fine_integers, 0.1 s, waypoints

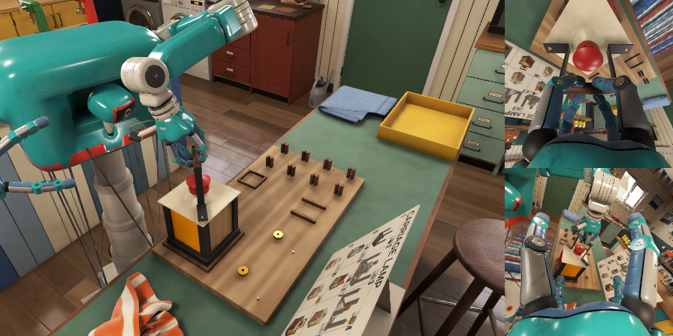R 416 -215 1273, -4 100 -7, 97 2 -26, 126, tips 0 -73 123, 72 0 123, 0 72 123, -72 0 123. L 440 57 1157, 19 31 -93, -94 -20 -26, 21, tips 0 16 122, 16 0 122, 0 -18 122, -19 0 122. Camera 1014 -299 1628, -59 54 -60, 67 74 2
41633,-21511,127328,-13534,-10792,-9545,12610,0,-7256,12322,7236,0,12328,0,7236,12328,-7236,0,12328,44011,5711,115740,-21825,17030,650,2058,0,1586,12170,1641,0,12223,0,-1812,12208,-1856,0,12198

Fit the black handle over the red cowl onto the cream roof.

41670,-21556,127314,-13535,-10788,-9539,12610,0,-7253,12323,7235,0,12329,0,7235,12329,-7235,0,12329,43997,5700,114945,-21820,17040,644,554,0,-296,11066,-1264,0,10276,0,1002,10375,1005,0,10396
